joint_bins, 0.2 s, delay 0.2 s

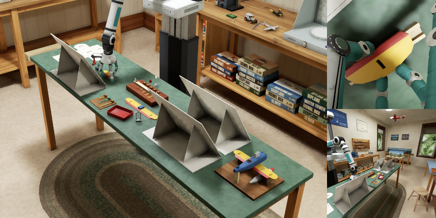R joints -3 66 91 -14 26 -156, 584 3 28, -1 -11 -99, -99 14 0, 41, tips 0 -29 146, 97 -32 142, 17 23 146, -16 23 146, -98 -32 141. Torso joints 868. Base. Camera 2229 2088 1395, -61 -59 -53, -69 72 0

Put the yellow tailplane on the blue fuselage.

121 118 133 131 133 132 42 128 128 128 128 128 128 128 128 128 128 128 128 129 128 129 128 128 128 128
